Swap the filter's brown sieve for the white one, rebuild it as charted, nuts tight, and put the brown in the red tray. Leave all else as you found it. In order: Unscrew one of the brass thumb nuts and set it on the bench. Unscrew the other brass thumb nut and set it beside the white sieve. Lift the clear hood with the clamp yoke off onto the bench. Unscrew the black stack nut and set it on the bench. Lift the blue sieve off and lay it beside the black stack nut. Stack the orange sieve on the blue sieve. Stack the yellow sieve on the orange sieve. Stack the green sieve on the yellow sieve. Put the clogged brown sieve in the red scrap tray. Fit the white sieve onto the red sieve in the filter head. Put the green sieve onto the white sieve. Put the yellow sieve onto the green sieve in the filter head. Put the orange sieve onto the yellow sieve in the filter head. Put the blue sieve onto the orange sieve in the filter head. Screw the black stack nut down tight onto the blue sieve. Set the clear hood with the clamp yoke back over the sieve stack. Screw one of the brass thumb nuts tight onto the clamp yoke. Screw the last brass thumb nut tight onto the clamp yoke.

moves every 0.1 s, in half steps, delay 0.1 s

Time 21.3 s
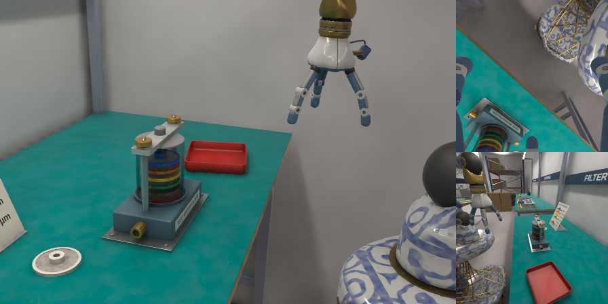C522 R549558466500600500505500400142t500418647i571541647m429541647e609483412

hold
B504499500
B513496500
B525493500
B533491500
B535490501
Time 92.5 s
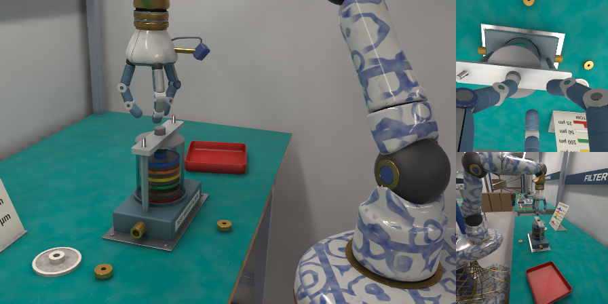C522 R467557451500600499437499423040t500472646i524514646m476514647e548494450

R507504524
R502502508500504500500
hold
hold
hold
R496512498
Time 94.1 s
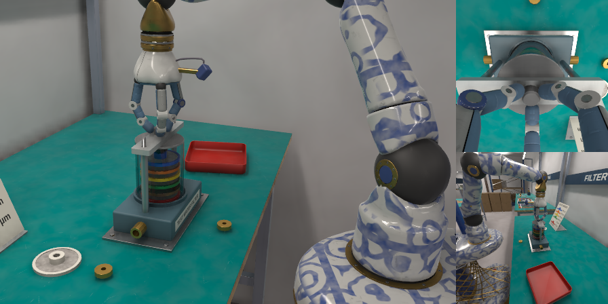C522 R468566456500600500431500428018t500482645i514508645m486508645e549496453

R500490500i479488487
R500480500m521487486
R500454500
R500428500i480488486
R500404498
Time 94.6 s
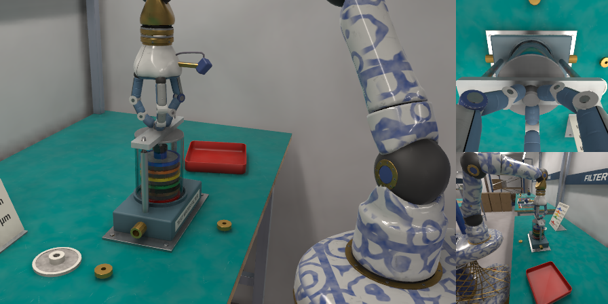C522 R468562456500600500431500428016t500483645i513508644m487508644e549495452

R500392500e491498489
R500390500
R500392498
R501402486
R506416466
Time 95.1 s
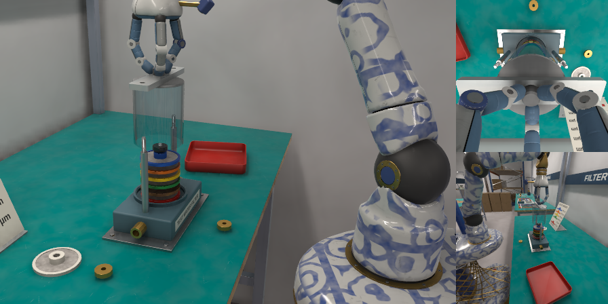C522 R468535456500600499431499428016t500483645i513508644m487508644e546494448

R514446433
R521472399502500500500
R527498377e536470456
R527520369
R527552367
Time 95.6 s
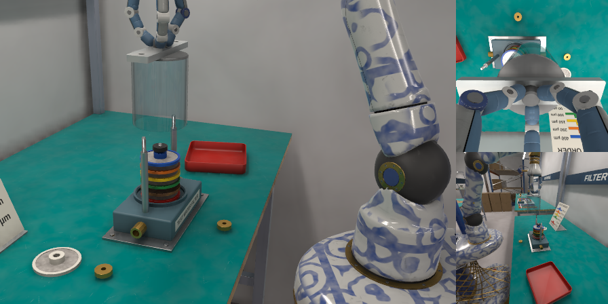C522 R472523432500600501431500428016t500483645i513508644m487508644e550488436

R527578369
R524598391
R516606421
R508608454e500498498
R505608480
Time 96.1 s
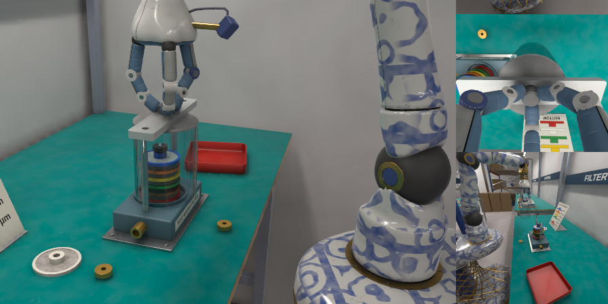C522 R478544406500600501431501428016t500483645i513508644m487508644e556484426

R502608498
R500606500
R500592500
R500574500t500518490i481487487
R502546502
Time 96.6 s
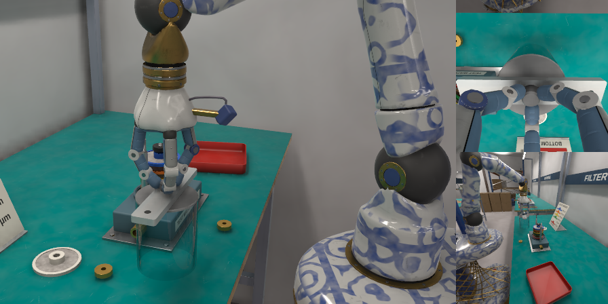C522 R478574403500600500431500428016t500483645i513508644m487508644e550487431

R500524500t500514493i485490491m516490490
Rt500505498i495497497m506496497
R500498500t500499500i500501500m499500500
Rt500499500i501501500m499501500
Rt500498500i501501500m499501500
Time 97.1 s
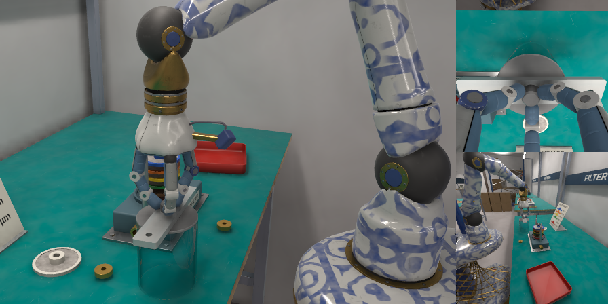C522 R478579403500600500431500428019t500481646i514509645m486508645e549487432

Rt500498500i501501500m499501500
Rt500494500i505503500m494503500
Rt500494501i507504501m492504501
R500492500t500494501i507504501
R500482500
R500468500500502500500i503501501m497501501
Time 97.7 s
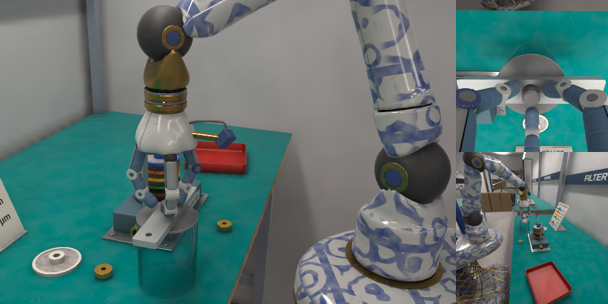C522 R478577403500600500431500428035t500474646i521513646m478513646e550487431

R500458502500506500500e514496495
R498458508500520500500
R497468518500540500500
R495474526500566500500m500501500
R494476536500588500500
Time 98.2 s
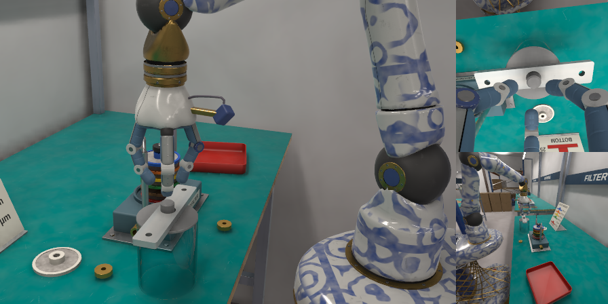C522 R478568405500600500417500444039t500472647i524513646m476513647e554485428

R492476546500604500500
R489478555500614498500
R487478561500616500500
R486478565502616500500
R488478565502616500500e493502514
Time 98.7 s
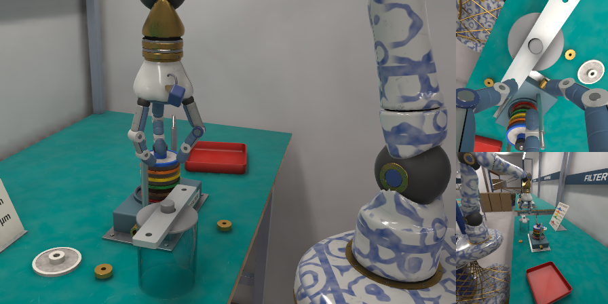C522 R475562419500600499408500539039t500472647i524513646m476514647e555484426

R486482565502616500500
R486486567502616500500
R488492565502616500500
R486498565502616500500
R486500565502616500500
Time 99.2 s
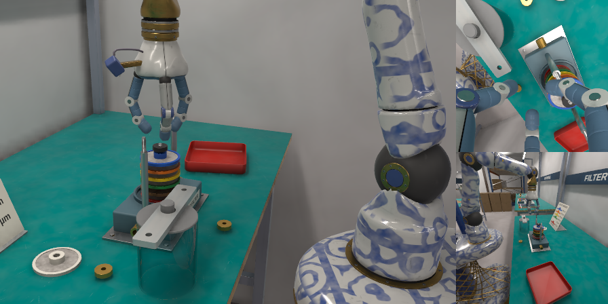C522 R472558435500600500480500598039t500472647i524513646m476514647e552485429

R489502563502616500500
R489506559502616500500e485510519
R489516550502610502500e485510517
R492524542502600502500e485508511
R494526530502580500500e488506507
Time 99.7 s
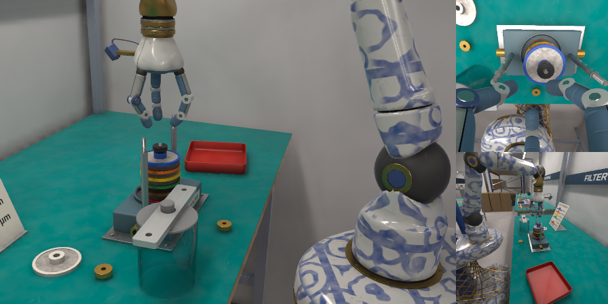C522 R469561452500600500581500559039t500472647i524513646m476514647e547489434

R497528520500556500500
R497524512500532500500
R500514504
R500506500502502500500
hold
